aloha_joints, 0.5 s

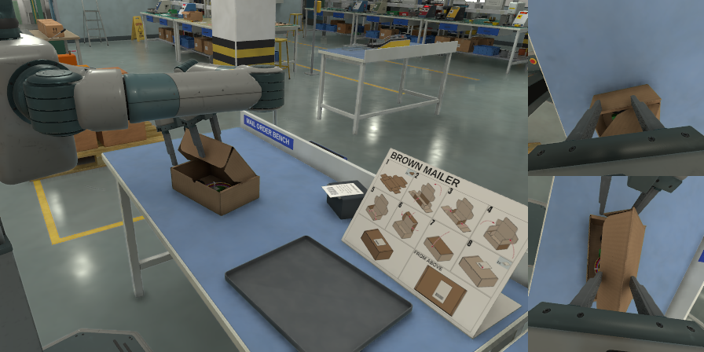R joints 89 21 -94 114 -108 86 2, 561 -19 184, 25 1 -97, 97 5 25, 64. L joints 66 43 -77 111 77 -77 -24, 553 144 91, 3 -28 -96, 100 2 3, 69. Torso joints 753. Base. Camera -145 -1063 684, 61 67 -43, 74 -67 1
[1.147, 0.753, -1.349, 1.944, 1.345, -1.344, -0.415, 0.54, 1.555, 0.364, -1.646, 1.997, -1.876, 1.506, 0.031, 0.50, 0.753, 0.000, 0.000, 0.000]

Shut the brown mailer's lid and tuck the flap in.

[1.143, 0.739, -1.359, 1.916, 1.358, -1.356, -0.426, 0.54, 1.482, 0.381, -1.725, 2.103, -2.102, 1.495, 0.133, 0.49, 0.752, 0.000, 0.000, 0.000]
